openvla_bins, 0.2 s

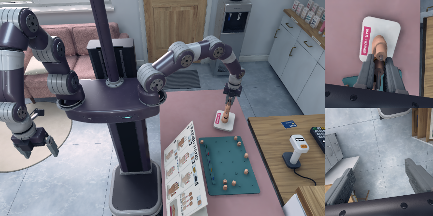R -452 169 834, 3 71 70, 100 -5 1, 94. L 407 -37 1354, 2 71 70, 94 23 -25, 21. Base. Camera 1105, -3 -71 -70

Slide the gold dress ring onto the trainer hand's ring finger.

128 128 128 128 128 128 255 128 129 129 128 127 129 97 128 128 128
